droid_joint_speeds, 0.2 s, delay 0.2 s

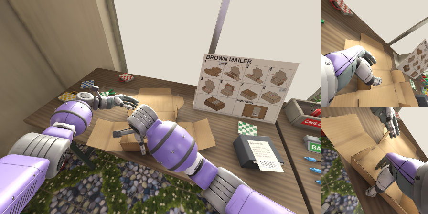R joints 55 0 -49 96 11 -98 38, 439 75 29, -26 -6 -96, 94 22 -27, 51, tips 15 0 124, 13 89 126, 6 44 73, -10 40 65. L joints 73 19 -19 33 94 -68 5, 634 130 75, -22 -93 -29, -93 12 34, 53, tips 15 -13 124, 21 -81 126, 4 -81 125, -12 -81 122. Torso joints 443. Base. Head -1 45. Camera 161 -1 530, 71 -1 -70, -1 -100 0

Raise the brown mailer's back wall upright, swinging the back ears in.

[-0.01, 0.00, 0.00, -0.01, 0.00, 0.01, 0.00, 0.45, 0.000, 0.000, 0.000, 0.000, 0.000, 0.000, 0.000, 0.000, 0.000, 0.000, 0.000, 0.000, -0.57, 0.22, 0.05, 0.93, 0.31, 0.39, -0.14, 0.45, 0.000, 0.000, 0.000, 0.000, 0.000, 0.000, 0.000, 0.000, 0.000, 0.000, 0.000, 0.000, 0.004, 0.000, 0.000, 0.00, 0.00, 0.00]
